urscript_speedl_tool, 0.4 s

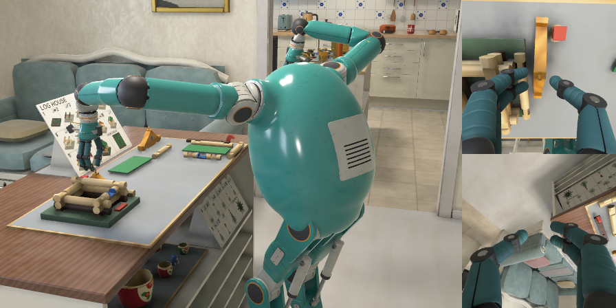R 256 384 2271, -10 95 28, -75 12 -65, 32, tips 0 -25 145, 12 24 147, -12 24 147. L -458 556 1658, 0 100 1, 33 -1 95, 30, tips 0 24 145, 12 -23 146, -12 -23 146. Base. Camera 669, 0 30 95, 100 1 0

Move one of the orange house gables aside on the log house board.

speedl(in_tool([0.000, 0.000, 0.000, 0.00, 0.00, 0.00]), a=5) # right
rq_move(190) # right
set_thumb([0.000, 0.000, 0.000]) # right
set_index([0.000, 0.000, 0.000]) # right
set_middle([0.000, 0.000, 0.000]) # right
speedl(in_tool([0.004, 0.001, 0.093, 0.01, 0.00, 0.00]), a=5) # left
rq_move(194) # left
set_thumb([0.000, 0.000, 0.000]) # left
set_index([0.000, 0.000, 0.000]) # left
set_middle([0.000, 0.000, 0.000]) # left
set_base([0.000, 0.000, 0.000])
